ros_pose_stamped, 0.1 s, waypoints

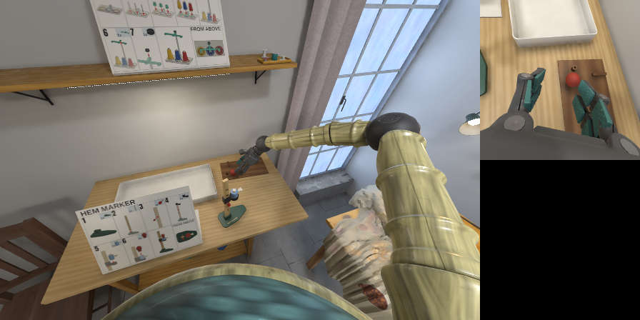R 818 69 128, 3 55 -83, 100 -5 0, 62. Camera 133 7 820, 73 7 -67, 9 -100 0
pose: {position: {x: 0.8182, y: 0.0691, z: 0.1285}, orientation: {x: -0.694, y: -0.661, z: -0.210, w: 0.196}}
gripper: {position: 0.0621}

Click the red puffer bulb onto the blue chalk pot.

pose: {position: {x: 0.8376, y: 0.0727, z: 0.1114}, orientation: {x: -0.715, y: -0.634, z: -0.222, w: 0.191}}
